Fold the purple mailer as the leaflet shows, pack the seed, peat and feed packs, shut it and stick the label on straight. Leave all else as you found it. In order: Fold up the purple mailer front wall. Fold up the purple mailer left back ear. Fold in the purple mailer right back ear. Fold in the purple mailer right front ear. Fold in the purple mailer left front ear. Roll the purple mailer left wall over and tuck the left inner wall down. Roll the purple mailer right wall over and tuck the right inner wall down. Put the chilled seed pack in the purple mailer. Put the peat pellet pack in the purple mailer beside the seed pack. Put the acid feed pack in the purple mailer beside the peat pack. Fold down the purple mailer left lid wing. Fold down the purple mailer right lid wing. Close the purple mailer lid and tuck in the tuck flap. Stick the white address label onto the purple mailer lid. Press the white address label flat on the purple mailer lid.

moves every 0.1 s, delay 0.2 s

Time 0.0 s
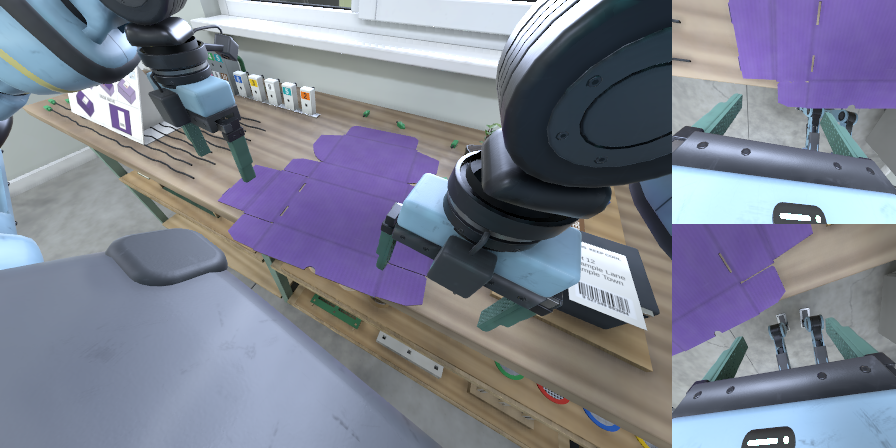C551 R526563278499600500581501441110e594520241 L454557330501600500580499441110e382530317 E536551

hold
R500498500 L500498500
R500494500e499500501 L500494500e500497501
R500488500e498497501 L500488500e501494502
R500482500e498493501 L500482500e502491503
R500478500e497489500 L500477499e503487503
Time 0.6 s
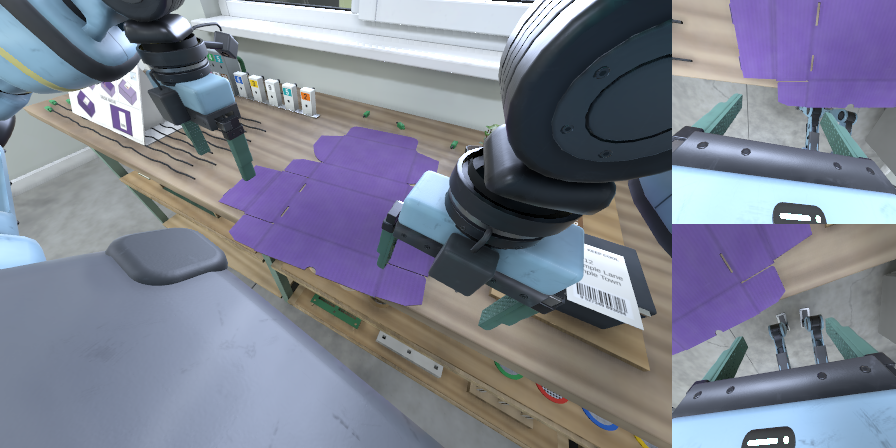C551 R526563278499600500581501441110e594521242 L454557331501600500580499441110e383531317 E536551

R500477500e497486500 L500477500e502485502
R500479500e498485499 L500479500501500500500e502485501
R500481500501500499500e498485499 L500481500e501486501
R500481500e498485499 L500481500e501486501
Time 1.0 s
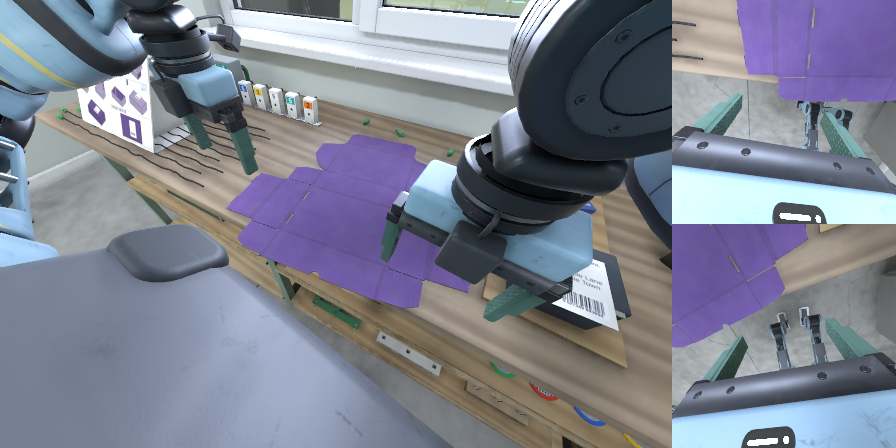C551 R527561280499600500581501441110e594525244 L455555332501600500580499441110e385533320 E536551

R500481500e498485498 L500482500e501484501
R500482500e499485498 L500482500e501484500
R500484500e499486498 L500484500e500487501
R500482500e499485498 L500482500e502486501
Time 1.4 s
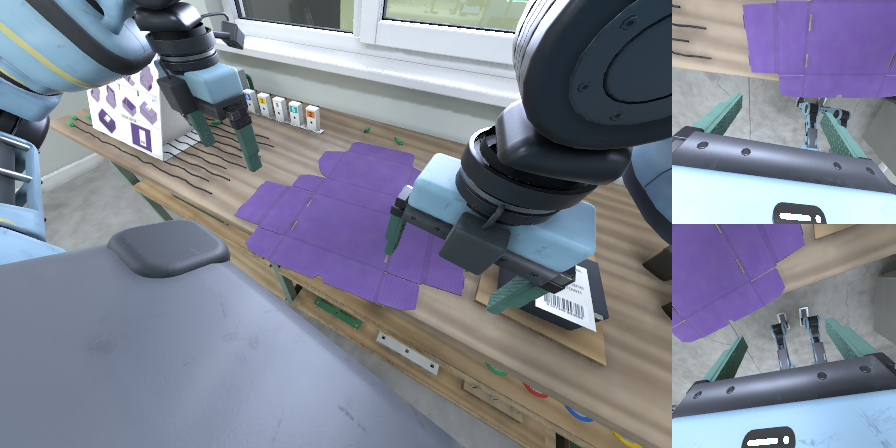C551 R528561282500600501581501441110e595526245 L456555334501600500580499441110e387535322 E536551

R500480500e498484498 L500481500e501484501
R500481500e498484498 L500481500e500483500
R500481500e498482497 L500480500e501483500
R500482500e498484497 L500481500e501485500
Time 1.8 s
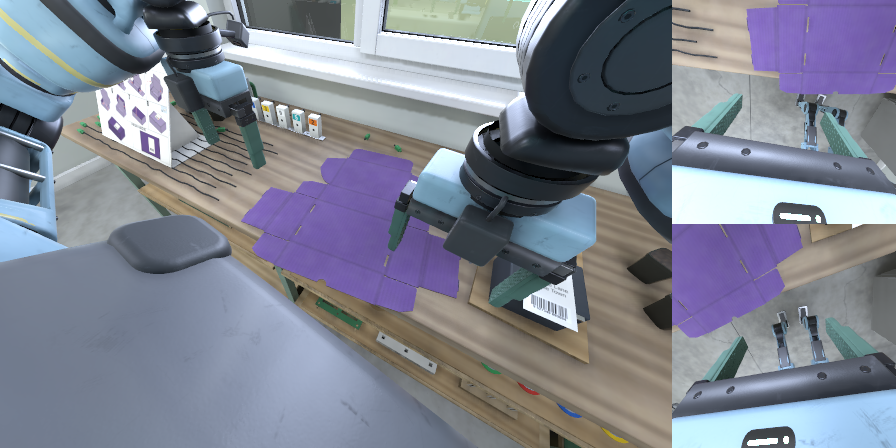C551 R530561283500600501581501441110e595527246 L458555336501600500580499441110e389537324 E536551

R500484500e498486497 L500484500e500487500
R499482500e498484497 L500483500e501485499
R500480500e497481496 L500480500e501482499
R500482500e498483496 L500482500e500482498
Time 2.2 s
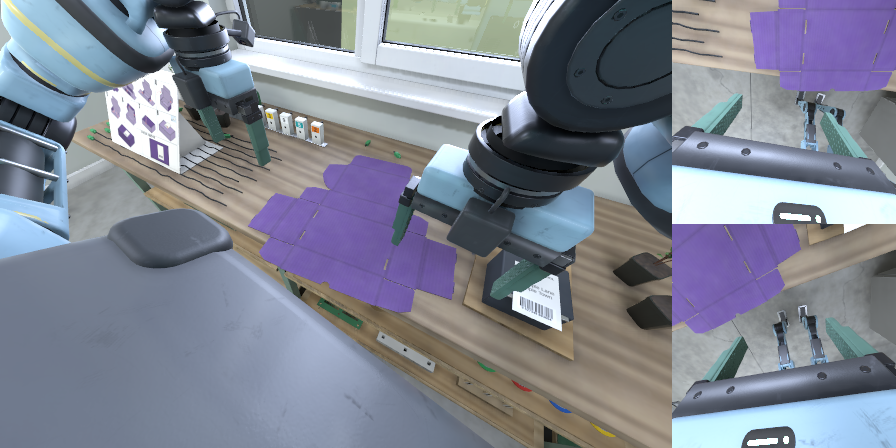C551 R531561286500600501581501441110e596529247 L459555338501600500580499441110e392538326 E536551

R500484500e498486496 L500483500e500483498
R500485500e497486495 L500485500e500483497
R500489500e497487494 L501489500e498482495
R501495500499500501500e498496496 L501495501499500500500e498488497
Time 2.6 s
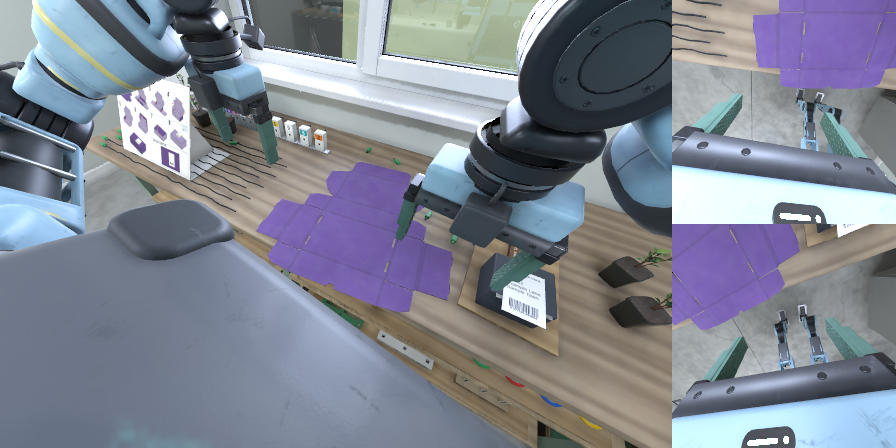C551 R534563289500600501581501441110e597531249 L462557342501600500580499441110e394540329 E536551

R501501500e499504500 L500500501
hold
L500498500
R499497500
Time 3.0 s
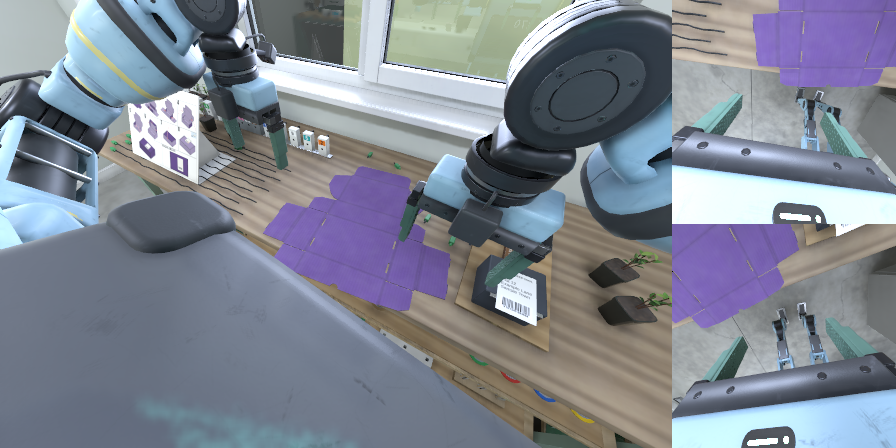C551 R536568292499600500581501441110e599535250 L464562345501600499580499441110e396541331 E536551

hold
B500501502
B500506507
B500514516
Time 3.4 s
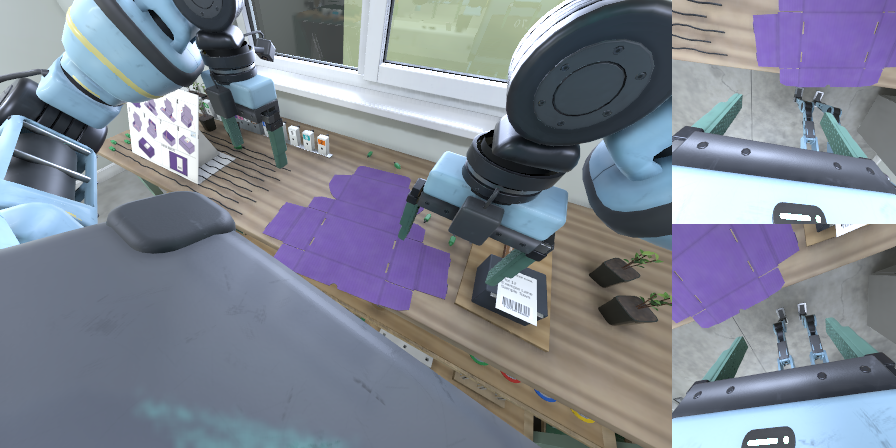C551 R536567292499600500581501441110e599535250 L464561344501600499580499441110e396541331 E536551

B501521525
B501527532
B500531535
B500532537
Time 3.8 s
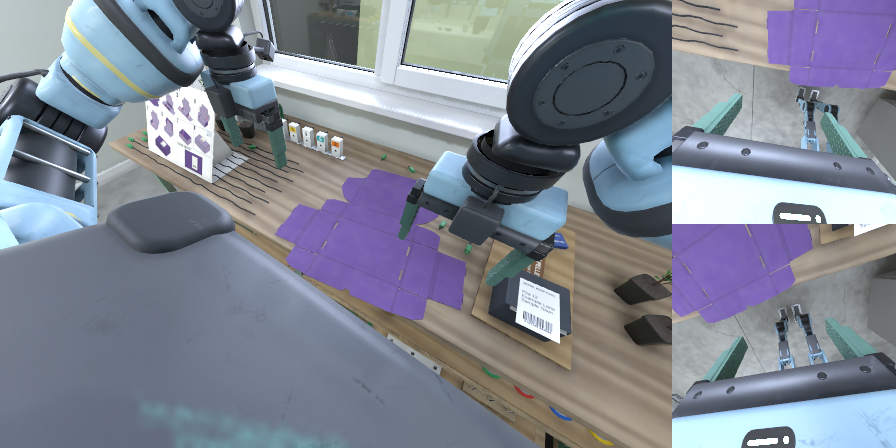C551 R536567292499600500581501441110e598535250 L464561344501600499581499441110e396541331 E536551

B500532537
B500529535
B500525530
B500520523
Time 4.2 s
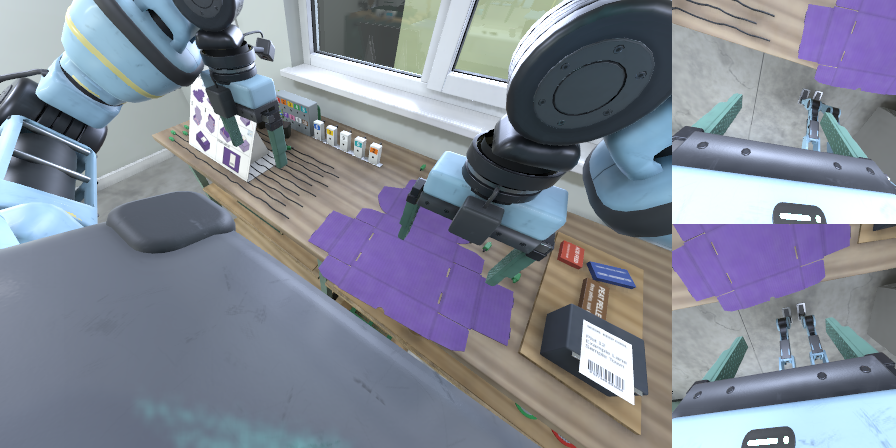C551 R536567292499600500581501441110e600535248 L464561344501600499580499441110e399541331 E536551

B500513515
hold
hold
hold
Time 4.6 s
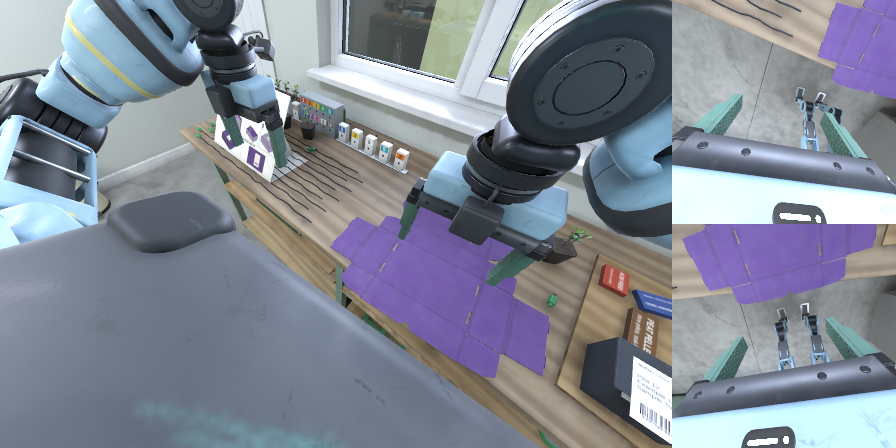C551 R536567292499600500581500441110e599535250 L464561344501600499580498441110e397541331 E536551

B500501501 E491500
E468501
E436502
L500500500 E409503
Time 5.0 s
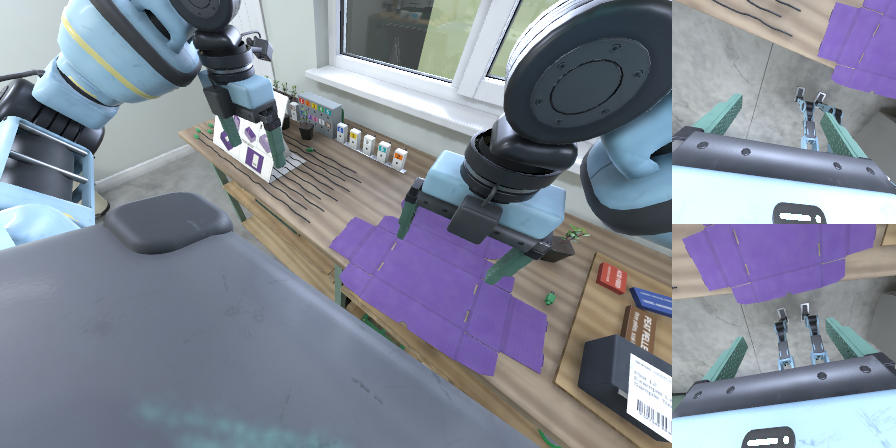C551 R535567293499600500582501443110e598535252 L462561344501600499582499442110e394541329 E535551

E398503
E410502
E441501
hold
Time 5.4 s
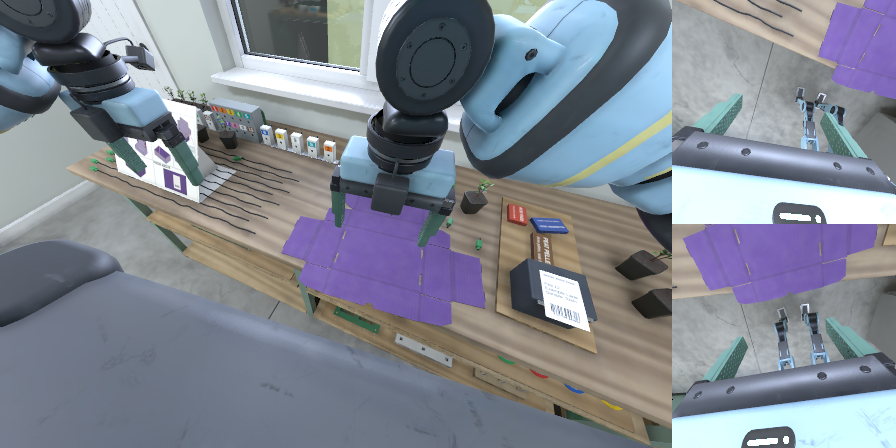C551 R511567301499600500597501476110e584535287 L424561323501600500597499475110e366541285 E514552

hold
hold
hold
hold
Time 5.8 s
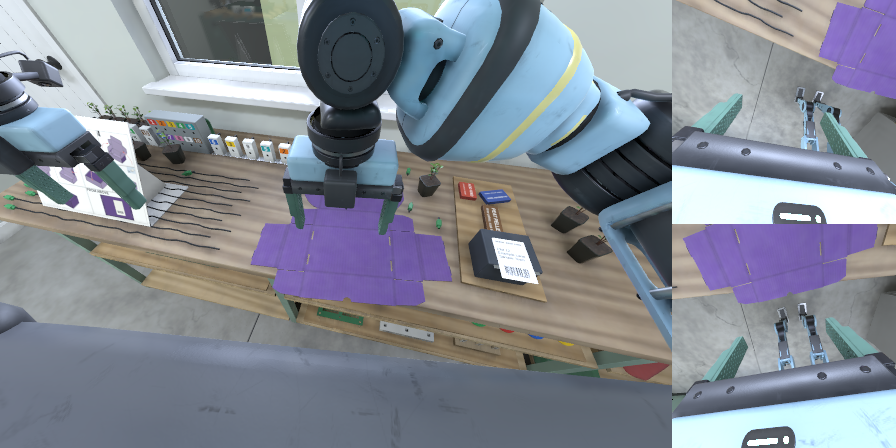C552 R500567302499600500600501491110e575534299 L412561311501600500599499490110e360541265 E505552

hold
R505519511502500500490e509496498 L516514499502509502460
R511538523504500499500e518494496 L531528497503517504460
R515545529505500499500e520502496 L538534497504521506460
R515543529505500500500 L538533497504521506464
R513544527505500500500 L537533496502521505500e518508527
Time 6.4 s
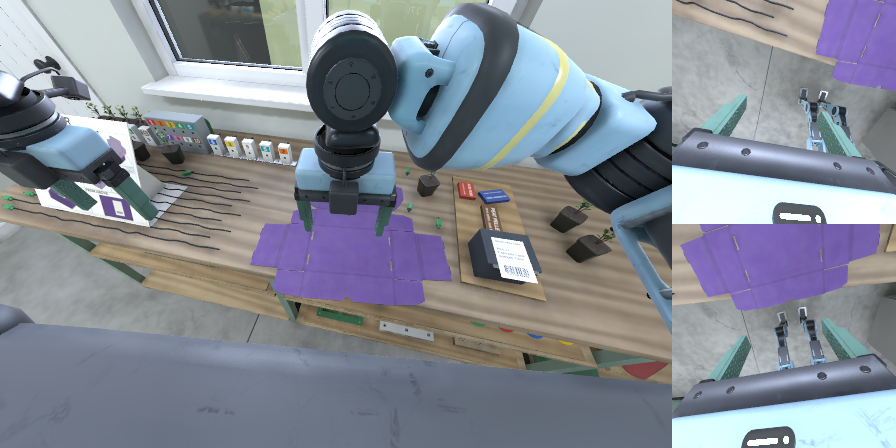C551 R503575307500600502600500491100e579533298 L418567310498600502598502478092e362543268 E505552

R513545528505500500500 L537533495500520506500e520505530
R513544528506500500500 L537532495498520507500e526500534
R514544528506500499500e508527497 L537532495496519507500e529496534
R514544528506500499500 L536533495496519507500e534495535
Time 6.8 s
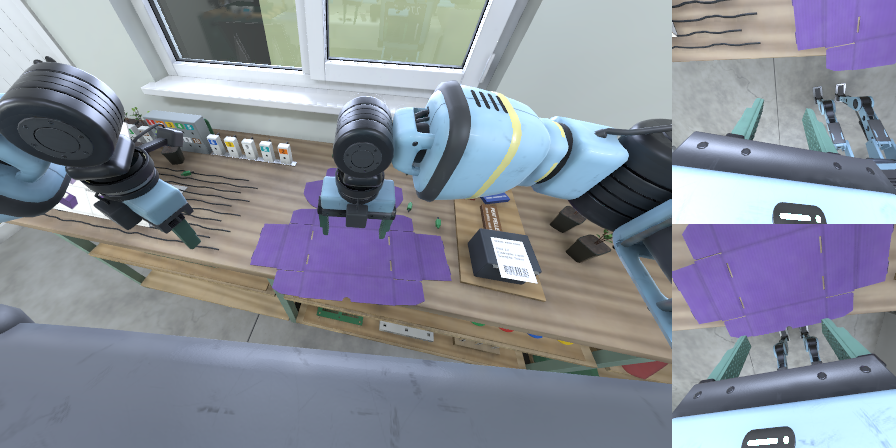C552 R509594320501600510600500491100e585541297 L434582308491599508585512449056e369546279 E505552

R513544528505501500500 L536533496498519507500e537499534
R513544528505501500500 L536532497502520507500e541505532
R513543527506500500500 L537531498506521507500e544502530
R512542524505500500500 L537533498508521507500e548504528
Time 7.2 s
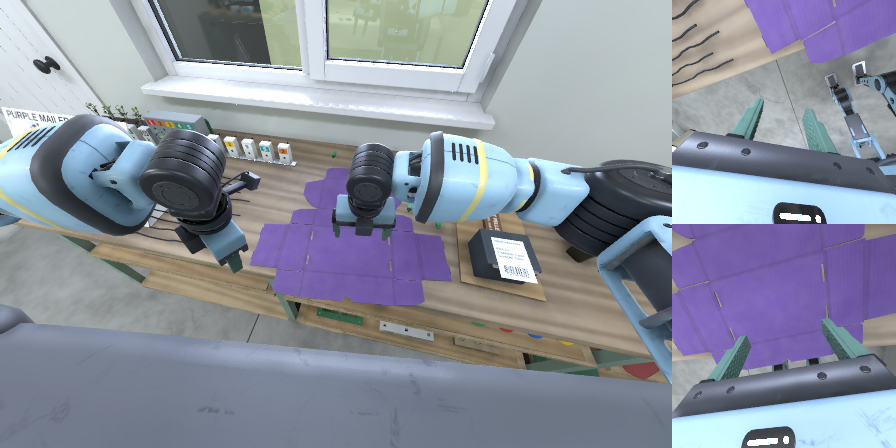C552 R515614332502598518600500491100e587552296 L450596306481598507566518427056e383545294 E505552

R509538520504500500500 L537532499510521506500e549511524
R505531512503500500500 L539532499511522503500e544517518
R502523504 L540531500513525499500e539518512
R500518501 L541530500514527496500
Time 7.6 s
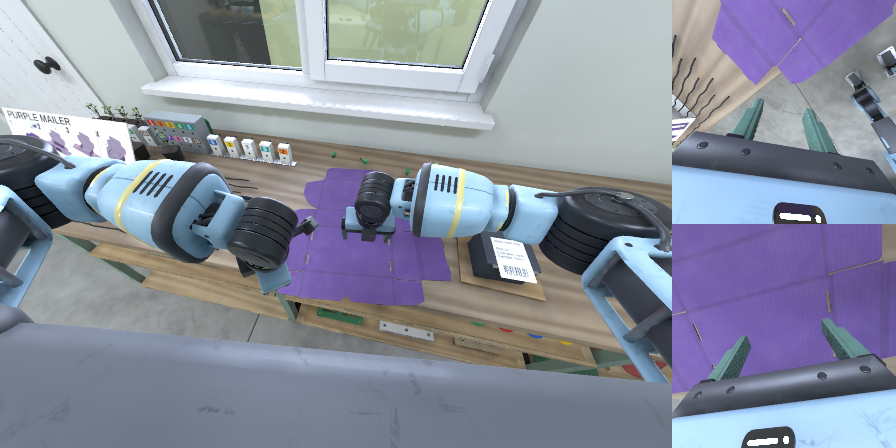C552 R520632342502597525600500490100e586561294 L466610305476594525537533413056e404548306 E505552

R500519499 L541531499514527495500
R499511500 L535529499513523496500
R500511500 L527528499510518497500e517523498
L516524501506511498500
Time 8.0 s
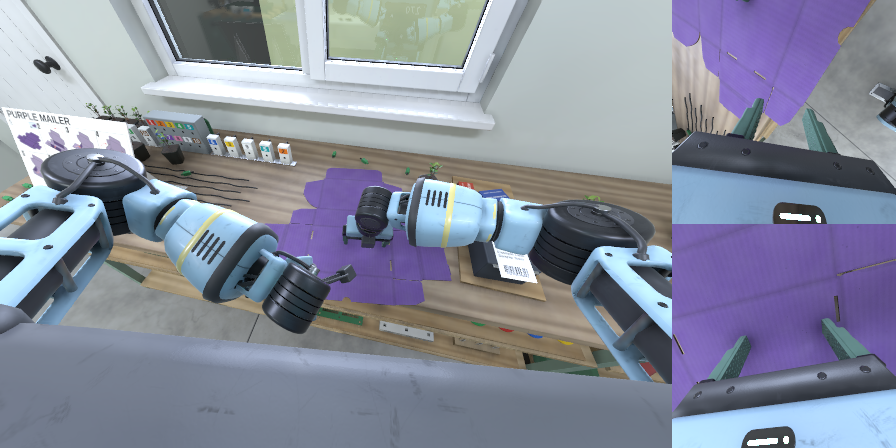C551 R521639344502596526600501491100e585565294 L484624306493586550505550414056e420556310 E505552

L506520502
L501519502
L500517501
L499511501
